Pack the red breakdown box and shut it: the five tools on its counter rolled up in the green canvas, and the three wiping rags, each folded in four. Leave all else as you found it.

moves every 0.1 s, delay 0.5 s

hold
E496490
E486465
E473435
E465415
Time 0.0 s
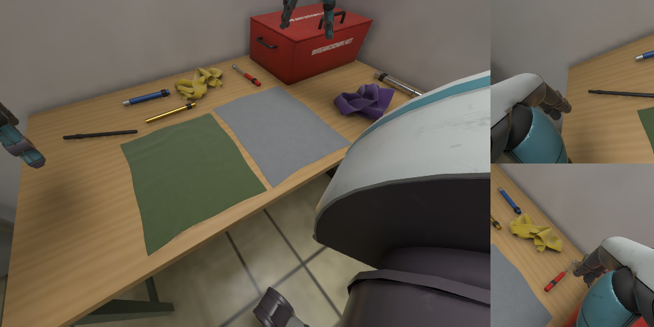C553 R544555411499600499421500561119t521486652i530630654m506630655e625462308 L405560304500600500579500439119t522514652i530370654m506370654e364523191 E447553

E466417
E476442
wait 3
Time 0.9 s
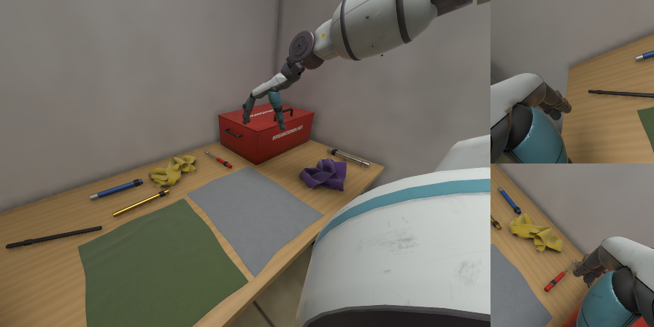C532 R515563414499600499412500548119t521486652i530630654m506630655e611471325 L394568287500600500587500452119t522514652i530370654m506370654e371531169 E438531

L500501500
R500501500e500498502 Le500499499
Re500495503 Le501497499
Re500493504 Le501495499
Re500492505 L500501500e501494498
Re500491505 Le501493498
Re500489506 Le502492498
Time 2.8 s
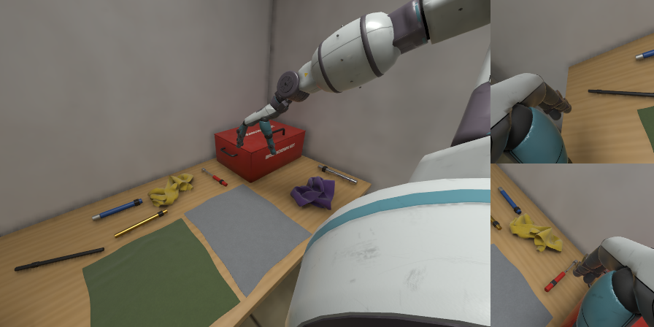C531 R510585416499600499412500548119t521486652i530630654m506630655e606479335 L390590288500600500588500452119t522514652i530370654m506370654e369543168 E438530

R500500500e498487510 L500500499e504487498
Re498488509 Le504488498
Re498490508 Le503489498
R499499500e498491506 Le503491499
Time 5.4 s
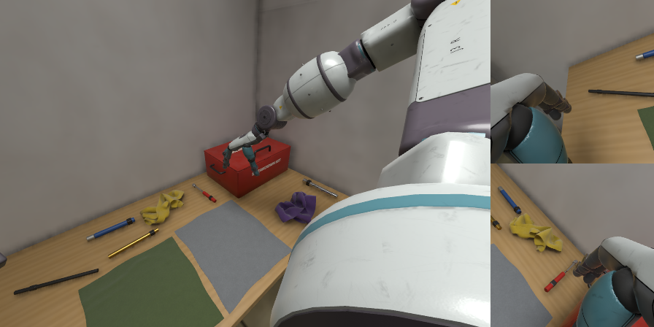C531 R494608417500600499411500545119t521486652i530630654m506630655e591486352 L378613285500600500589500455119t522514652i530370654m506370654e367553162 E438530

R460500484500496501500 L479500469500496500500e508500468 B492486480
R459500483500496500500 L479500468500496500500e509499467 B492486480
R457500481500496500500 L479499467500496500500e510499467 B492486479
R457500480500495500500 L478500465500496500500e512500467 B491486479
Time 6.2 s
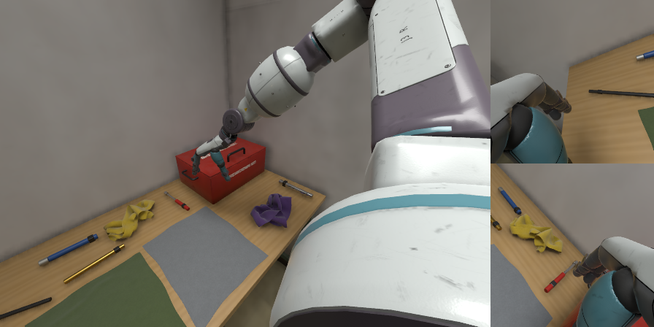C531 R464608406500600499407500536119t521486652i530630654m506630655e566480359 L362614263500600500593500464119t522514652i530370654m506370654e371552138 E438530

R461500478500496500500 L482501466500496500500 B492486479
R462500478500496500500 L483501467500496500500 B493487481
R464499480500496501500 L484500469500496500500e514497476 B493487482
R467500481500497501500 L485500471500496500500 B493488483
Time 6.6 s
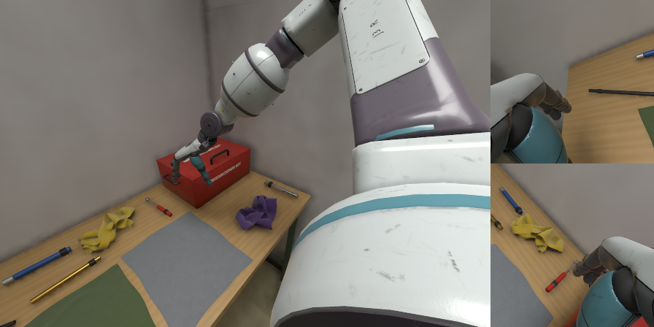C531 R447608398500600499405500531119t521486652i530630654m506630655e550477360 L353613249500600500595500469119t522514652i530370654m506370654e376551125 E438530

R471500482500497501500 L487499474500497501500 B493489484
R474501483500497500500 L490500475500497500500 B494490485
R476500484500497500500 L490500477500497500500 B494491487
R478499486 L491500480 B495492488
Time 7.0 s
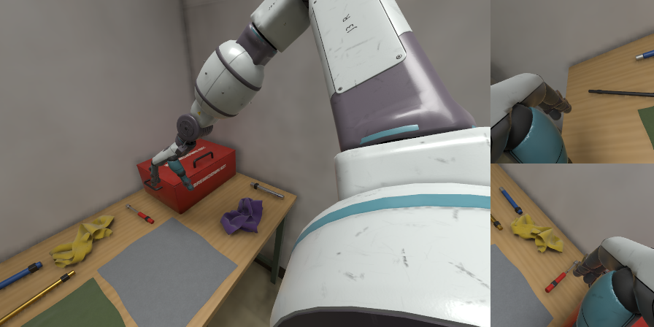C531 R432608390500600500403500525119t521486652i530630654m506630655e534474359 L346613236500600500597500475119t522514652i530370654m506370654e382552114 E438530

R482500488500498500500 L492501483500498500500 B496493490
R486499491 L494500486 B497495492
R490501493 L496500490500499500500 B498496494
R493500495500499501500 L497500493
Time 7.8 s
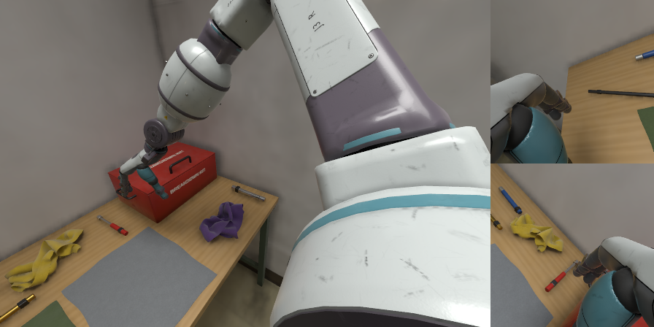C531 R413608378500600499402500519119t521486652i530630654m506630655e516473356 L338614219500600500598500481119t522514652i530370654m506370654e391552101 E438530

hold
hold
E504501
E523506
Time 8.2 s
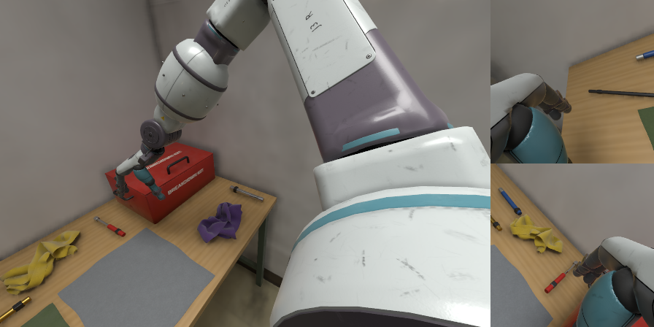C531 R412608377499600500402499518119t521486652i530630654m506630655e516473356 L338614218500600500598500482119t522514652i530370654m506370654e392552100 E438530

E554516
E590527
E619536
E636541
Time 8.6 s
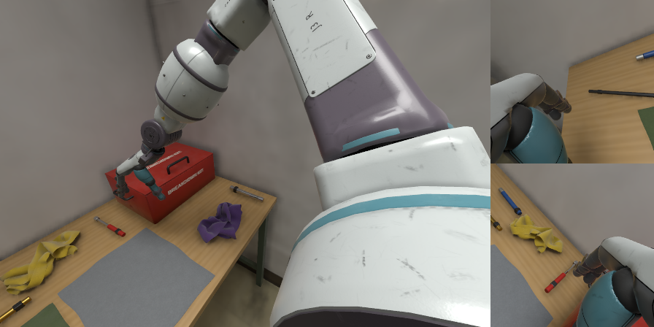C531 R412608377499600500402499518119t521486652i530630654m506630655e516473356 L338614218500600500598500482119t522514652i530370654m506370654e392552101 E438530

E635540
E619535
E586526
hold
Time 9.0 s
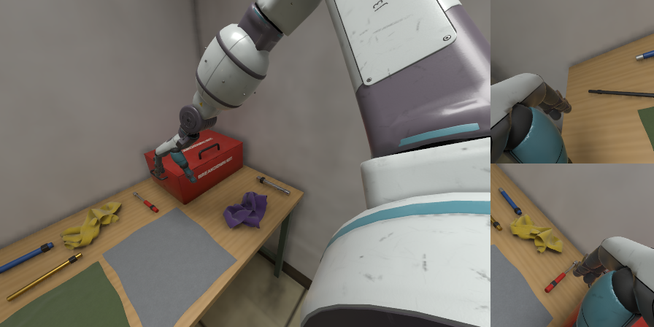C534 R447607393499600500408499539119t521486652i530630654m506630655e543472350 L340612254500600500592500461119t522514652i530370654m506370654e367551127 E450534

hold
hold
hold
hold
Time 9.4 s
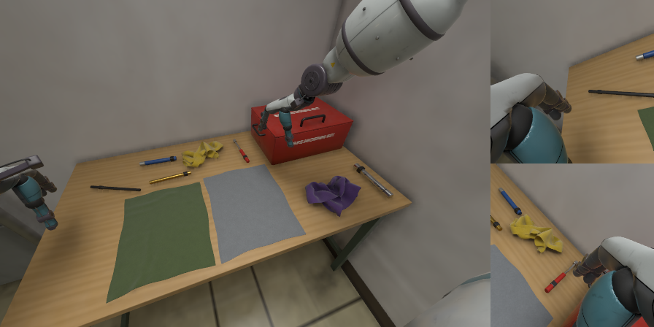C544 R538603397499600500440499580119t521486652i530630654m506630655e599468311 L375609331500600500560500420119t522514652i530370654m506370654e334547208 E481543

hold
hold
hold
R500499501
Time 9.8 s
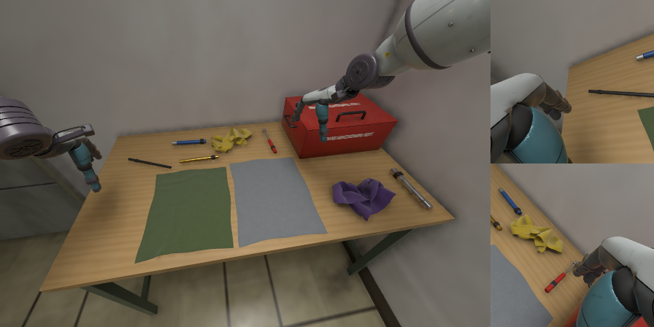C546 R558603391499600500450499587119t521486652i530630654m506630655e608468298 L388608346500600500550500413119t522514652i530370654m506370654e333546229 E488545

R501496502501500501500
R503493503502500501500
R505490504503500502500
R506488506504501502500
R507485507504501503500
R508482508505501503500
R510479510506501504500
R512477510507501504500
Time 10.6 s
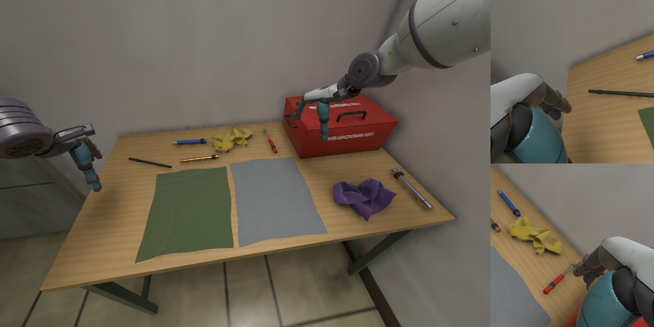C546 R558601392498600502450498587119t521486652i530630654m506630655e610468297 L388608346500600500550500413119t522514652i530370654m506370654e333546228 E488545

R514474511508501504500
R515472511509501504500
R516469512510502505500
R518468512510502505500
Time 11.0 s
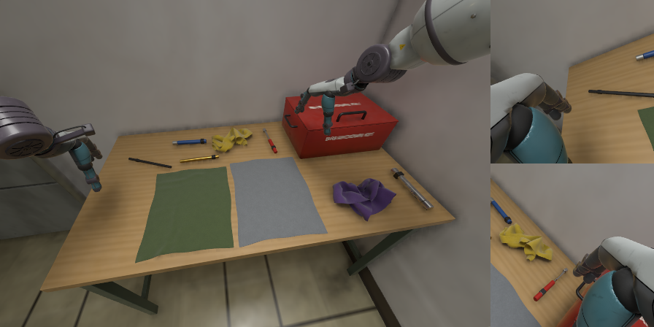C546 R561595395495600507452491587119t521486652i530630654m506630655e615468293 L388608346500600500550500413119t522514652i530370654m506370654e333546228 E488545

R520466512511503506500
R522465511511503506500e531516475
R525465510512504505500e532519474
R529466509511505504500e531519474
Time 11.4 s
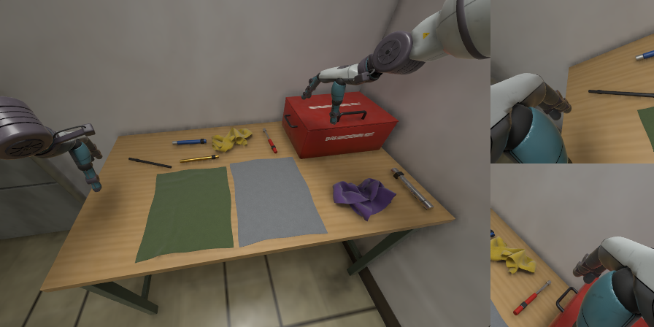C546 R566585400490598518454479586119t521486652i530630654m506630655e624470286 L388608346500600500550500413119t522514652i530370654m506370654e333546229 E488545

R535469507511506503500e527517474
R539474505510507502500e524514473
R540480502508508502500e520513475
R540481501508509501500e518512475
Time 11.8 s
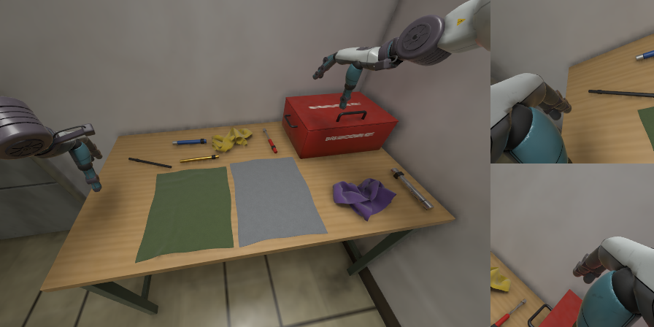C546 R573571405483593533459463583119t521486652i530630654m506630655e636474277 L388608346500600500550500413119t522514652i530370654m506370654e333546228 E488545

R541484499507509501500e517513476
R541486498506509501500e517515477
R541488498506509501500e517516478
R540492497505510500500e516518479
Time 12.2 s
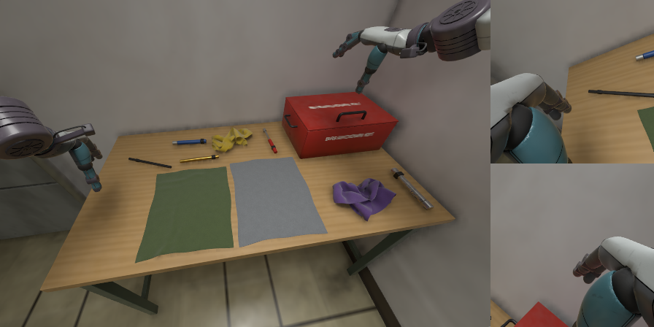C546 R586559409483587547467450580119t521486652i530630654m506630655e646481266 L388608346500600500550500413119t522514652i530370654m506370654e333546229 E488545

R538495496504510500500e516520480
R536498495503509501500e515521481
R534500495503509501500e514522483
R532504495502508501500e513524485
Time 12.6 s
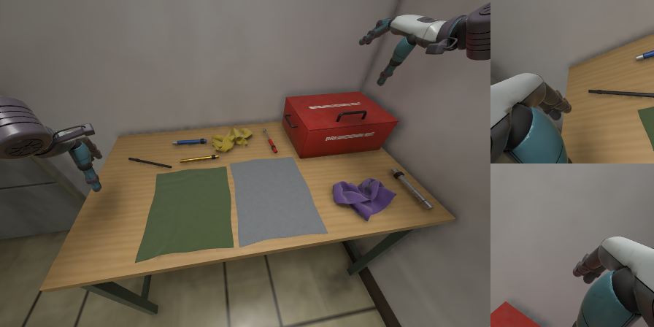C546 R603552409487581557478442578119t521486652i530630654m506630655e654487256 L388608346500600500550500413119t522514652i530370654m506370654e333546228 E488545

R528506495500508501500e513525487
R525508495499508501500e512525489
R520511495499507501500e511525490
R516514496498506501500e509526494
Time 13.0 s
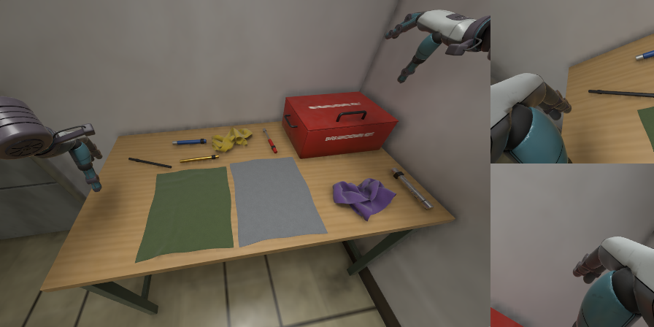C546 R618549407494577563489437577119t521486652i530630654m506630655e660495248 L388608346500600500550500413119t522514652i530370654m506370654e333546228 E488545

R512514497497505501500e508526496
R509515497497504501500e507526498
R505517497496502501500e507526499
R502517498495502500500e506525501
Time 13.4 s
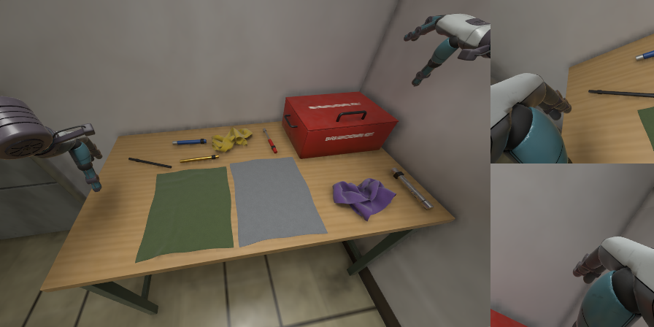C546 R630551405499577564498436577119t521486652i530630654m506630655e665505243 L388608346500600500550500413119t522514652i530370654m506370654e333546229 E488545

R499517499495501500500e504523504
R495519500495501501500e503523506
R493517500495500501500e502521507
R490515500494499500500e502520507
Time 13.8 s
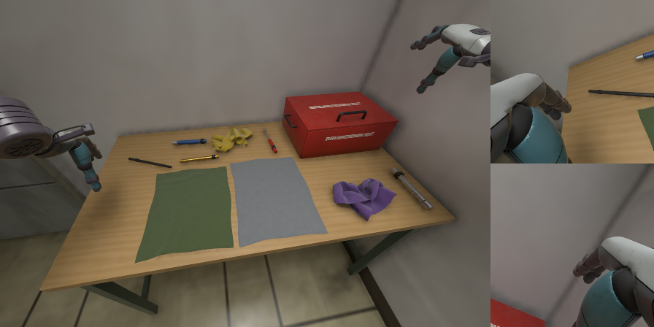C546 R636557403502579561504439579119t521486652i530630654m506630655e669515241 L388607346500600500550500413119t522514652i530370654m506370654e333546228 E488545

R489515500494498500500e501519508
R486515500494497500500e500517510
R485514500495496500500e500515508
R483511501495496500500e499514511
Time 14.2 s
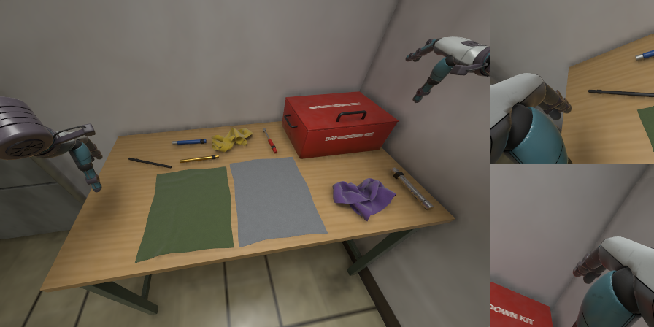C546 R635564403502583556506444583119t521486652i530630654m506630655e671525242 L388608346500600500550500413119t522514652i530370654m506370654e333546229 E488545

R483510501495496500500e499514511
R482509501495496500500e499512510
R483508500496496499500e498510511
R483508500496495499500e498508510
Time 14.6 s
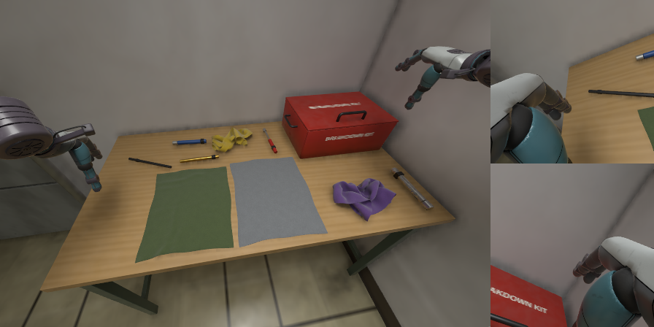C546 R631571402500587549504451587119t521486652i530630654m506630655e671533245 L388608346500600500550500413119t522514652i530370654m506370654e333546229 E488545

R484506500496495499500e499508510
R485504500496496500500e498507509
R486504500497496500500
R488503500497496500500
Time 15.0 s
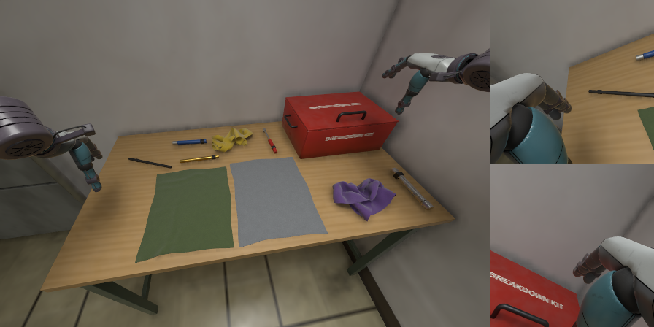C546 R624575402498590543499457590119t521486652i530630654m506630655e671538249 L388608346500600500550500413119t522514652i530370654m506370654e333546229 E488545

R489502499498496499500
R490502499498497499500
R492501500499498500500
R494501500499498500500
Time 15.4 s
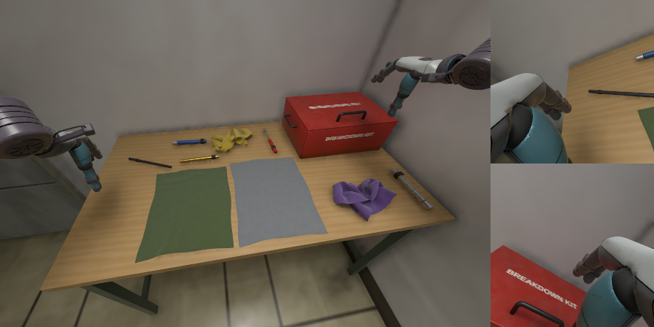C546 R617578402496592538492462592119t521486652i530630654m506630655e670541253 L388608346500600500550500413119t522514652i530370654m506370654e333546229 E488545

R496501500
hold
hold
hold
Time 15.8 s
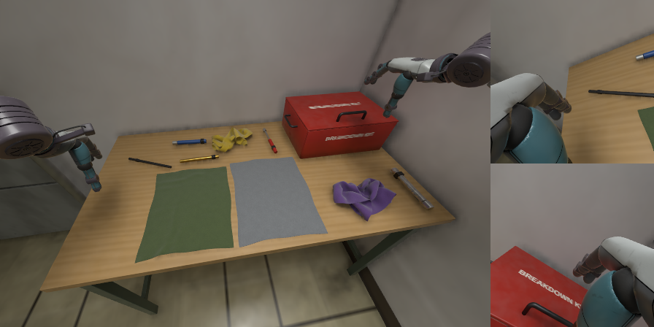C546 R612579402495594535487465593119t521486652i530630654m506630655e670542255 L388608346500600500550500413119t522514652i530370654m506370654e333546229 E488545

R500502502t500502501i500498501m500498500
R500504504501500500500t500505501i500494501m500494500
R501507506t500508501i500492501m500491500
R501508507502500501500t500510501i500491500m500490500
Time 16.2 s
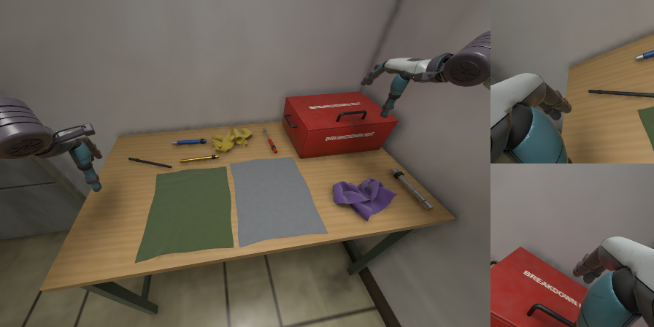C546 R610579402495594534486466593119t521486652i530630654m506630655e669543256 L388608346500600500550500413119t522514652i530370654m506370654e333546229 E488545

R501509508502500501500t500511500i500491500m500489500
R501509508503500500500t500511500i500490500m500489500
R501509508503500500500t500510500i500490500m500489500
R501509508t500510500i500489500m500490500
R501510508502500501500t500511500i500489500m500489500
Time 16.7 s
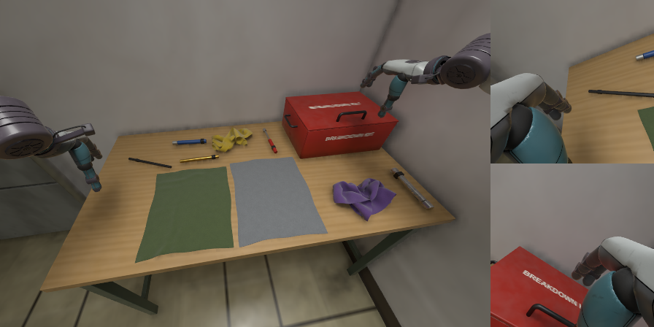C546 R611581403495594535486465592108t522493653i530622655m506623654e669544257 L388608346500600500550500413119t522514652i530370654m506370654e333546229 E488545

R502510508502500501500t500510500i500489500m500489500
R502510508503500500500t500510500i500490500m500489500
R501509508t500509500i500490500m500489500
R500509508502500500500t500509500i500489500m500489500
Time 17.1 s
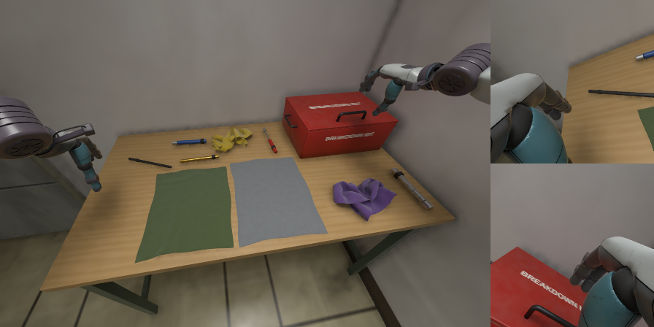C546 R611584407494592538486461591081t522507653i530609655m506609654e669545258 L388608346500600500550500413119t522514652i530370654m506370654e333546229 E488545

R501509508502500501500t500509500i500494500m500495500
R502509508503500501500t500508500i500495500m500495500
R502509508503500500500t500505499i500494499m500497499
R501509508503500500500t500499500i500498500m500499500
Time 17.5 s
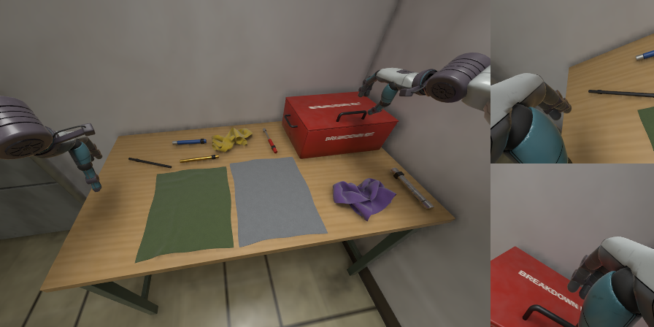C546 R612588410494591541486459590055t522520653i530595655m506595655e668546260 L388608346500600500550500413119t522514652i530370654m506370654e333546229 E488545

R501509508t500501500m500499500e499501505
R501509508502500500500t500508499i500495499m500498500
R501508508503500500500t500501500i500501500m500499500
R501511508t500499500i500501500
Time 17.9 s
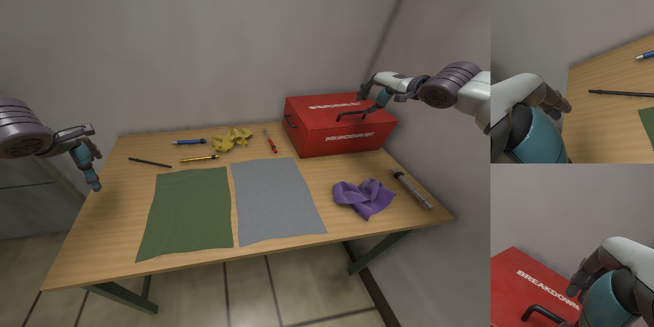C546 R612592413493590544486456589035t522530653i530586655m506586655e668548262 L388608346500600500550500413119t522514652i530370654m506370654e333546228 E488545

R501509508502500501500
R501507507502500501500i500501500
R501506505502500500500
hold
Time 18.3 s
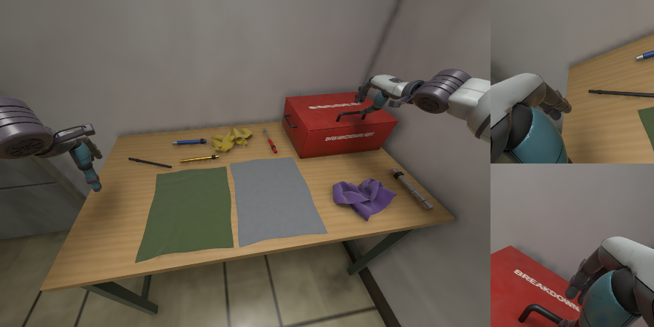C546 R613595417493588546486453587028t522534653i530581654m506584654e667549264 L388608346500600500550500413119t522514652i530370654m506370654e333546229 E488545

R500501501
hold
hold
R500503502
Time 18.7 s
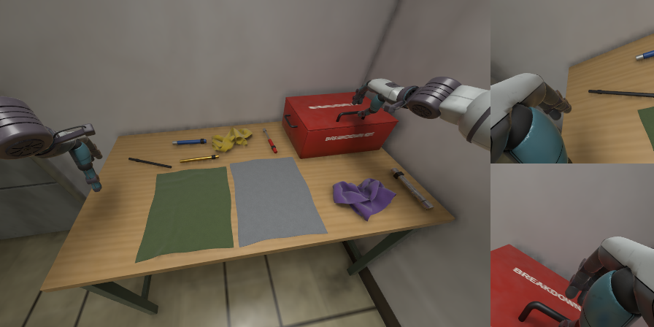C546 R613599420492587549487451586032t521532653i530584654m506584654e666551266 L388608346500600500550500413119t522514652i530370654m506370654e333546229 E488545

R500507504
R499511506
R499514508
R498515509
R499515508
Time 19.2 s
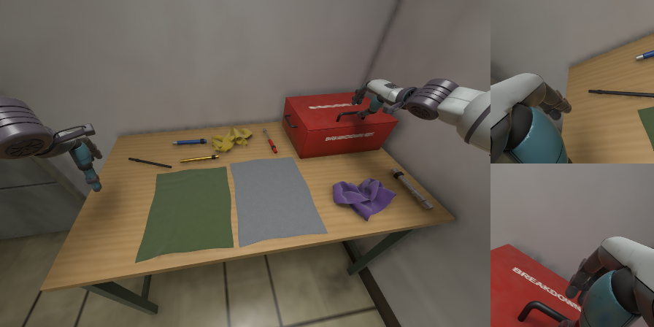C546 R613600421492587549487450586032t521531653i530584654m506584654e666552266 L388608346500600500550500413119t522514652i530370654m506370654e333546229 E488545

R499512507
R500509505
R499504503
hold
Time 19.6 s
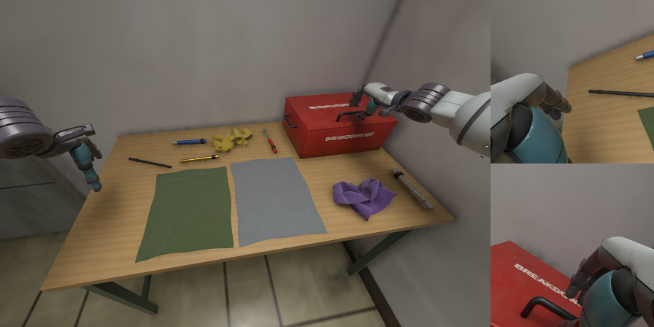C546 R613604423492587549487450586032t521531653i530584654m506584654e665554268 L388608346500600500550500413119t522514652i530370654m506370654e333546229 E488545

R500500500
hold
hold
Rt500503500i500497500m500497500
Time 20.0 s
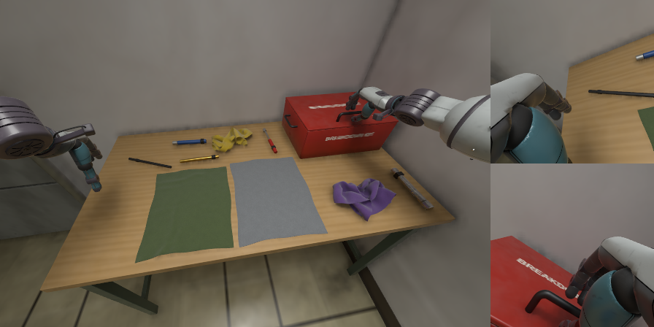C546 R612609426492587549487450586032t521531653i530584654m506584654e663556271 L388608346500600500550500413119t522514652i530370654m506370654e333546229 E488545

Rt500505500i500496500m500495500
Ri500495500
Rt500504500i500495500m500495500
Rt500503500i500495500m500495500
Rt500503500i500495500m500495500
Rt500504500i500495500m500495500
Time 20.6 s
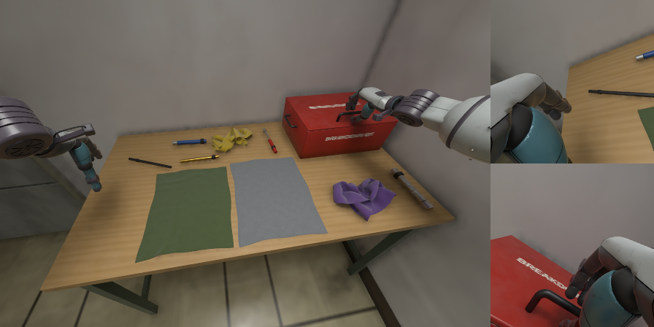C546 R612609426493587549487450586029t522533653i530583654m506582654e663557271 L388608346500600500550500413119t522514652i530370654m506370654e333546229 E488545

Rt500504500i500495500m499500500
Rt500504500i500501500m500501500
Rt499504500i500501499
Rt499504500
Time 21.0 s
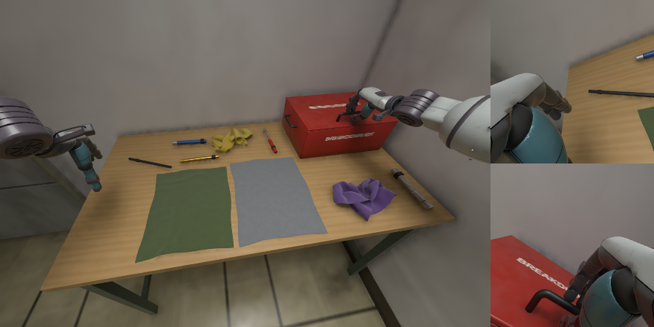C546 R612609426493587549487450586018t522538653i530576655m506576654e663557271 L388608346500600500550500413119t522514652i530370654m506370654e333546229 E488545

Rt500504500
Rt500504500i500501500
Rt501509497i500494498m500496498
Rt502519493i500487496m500492497
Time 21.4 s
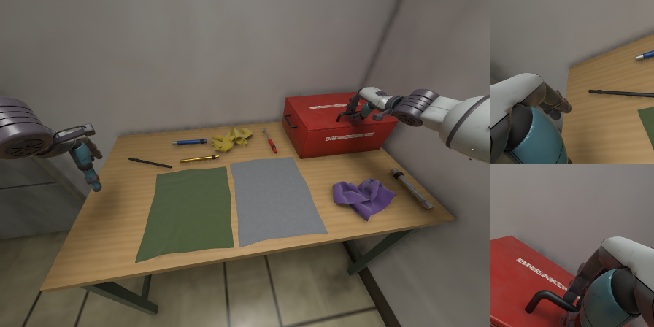C546 R612609426493587549487450586012t522543653i530575655m506575655e663557271 L388608346500600500550500413119t522514652i530370654m506370654e333546229 E488545

Rt503527488i500482493m500489495
Ri499483494
Rm501490496
hold
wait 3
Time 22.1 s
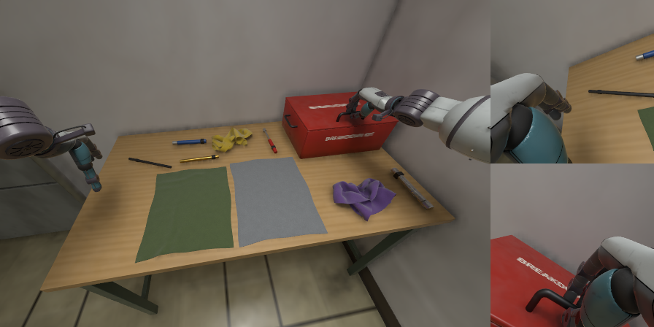C546 R612609426492587549487450586006t521547652i529574654m506574654e663557271 L388608346500600500550500413119t522514652i530370654m506370654e333546229 E488545

R500499500
R500498500
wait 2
R500495500
R500490501499500500500
R499485502498500500500
R499482503497500500500
R499481504
R499480505498500499500
R499480505497500499500
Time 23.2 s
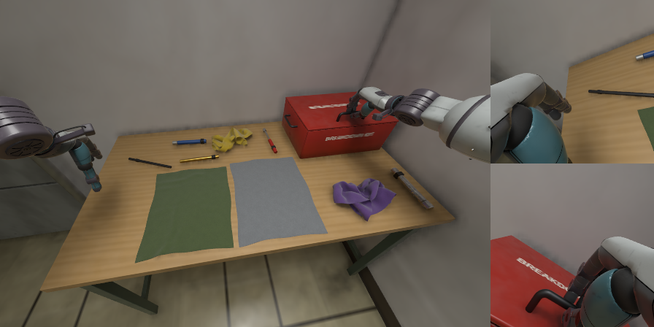C546 R612608426492587549487450586006t521547653i529573654m506573654e663557271 L388608346500600500550500413119t522514652i530370654m506370654e333546228 E488545

R499480506
R499481507498501500500
R499482507498501500500
R499481508497500500500
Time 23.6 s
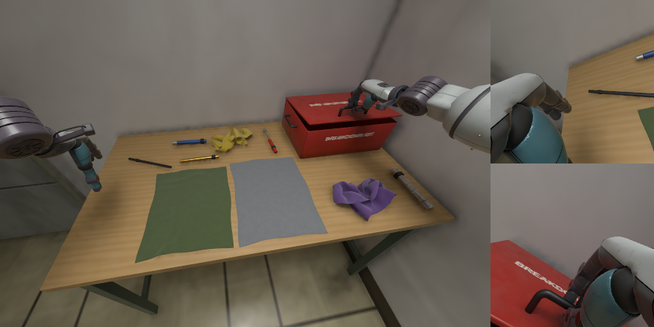C546 R612602427492588546486453587006t521547652i529573654m506574654e663555273 L388608346500600500550500413119t522514652i530370654m506370654e333546228 E488545

R499482508497500499500e495494511
R499485507e496495509
R500488506
R500494503499500500500
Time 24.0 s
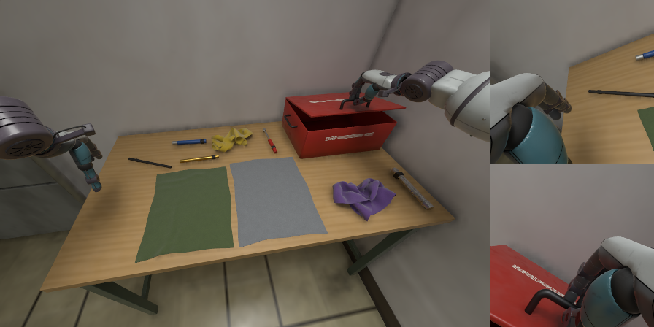C546 R611595429493590543486457589006t521547652i529573654m506574654e662555275 L388608346500600500550500413119t522514652i530370654m506370654e333546229 E488545

hold
hold
hold
hold
